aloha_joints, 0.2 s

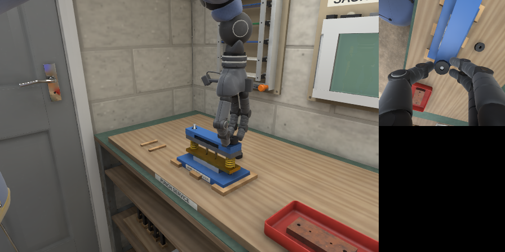R joints 122 18 -110 99 -76 28 131, 746 1 921, -1 0 -100, 79 61 -1, 35, tips 0 -29 177, 15 27 179, -15 29 178. Torso joints 466. Camera 450 -556 1170, 29 90 -34, 95 -32 -2
[2.123, 0.317, -1.922, 1.728, -1.330, 0.494, 2.294, 0.23, 0.000, -0.029, 0.177, 0.015, 0.027, 0.179, -0.015, 0.029, 0.178, 0.466]

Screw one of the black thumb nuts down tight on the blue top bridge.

[2.146, 0.312, -1.955, 1.732, -1.295, 0.510, 1.875, 0.25, 0.000, -0.031, 0.177, 0.015, 0.030, 0.178, -0.015, 0.031, 0.178, 0.466]
